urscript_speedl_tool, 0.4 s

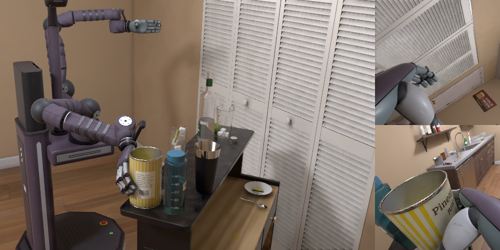R -102 668 1244, 70 56 -45, -54 0 -84, 114, tips 15 -34 132, 21 117 136, 4 118 136, -12 118 132, -29 119 113. L -204 285 2323, 46 -10 -88, -89 4 -46, 114, tips 15 24 137, 21 -109 141, 4 -109 141, -13 -110 136, -28 -111 118. Camera 742, 2 35 94, 100 -5 0

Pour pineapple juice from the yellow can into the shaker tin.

speedl(in_tool([0.000, 0.001, 0.000, 0.00, 0.00, 0.00]), a=5) # right
rq_move(31) # right
set_thumb([0.000, 0.035, 0.010]) # right
set_index([0.000, -0.024, 0.003]) # right
set_middle([0.000, -0.022, 0.004]) # right
set_ring([0.000, -0.025, 0.004]) # right
set_little([0.003, -0.027, 0.012]) # right
speedl(in_tool([0.000, 0.001, 0.000, 0.00, 0.00, 0.00]), a=5) # left
rq_move(0) # left
set_thumb([0.000, 0.000, 0.000]) # left
set_index([0.000, 0.000, 0.000]) # left
set_middle([0.000, 0.000, 0.000]) # left
set_ring([0.000, 0.000, 0.000]) # left
set_little([0.000, 0.000, 0.000]) # left
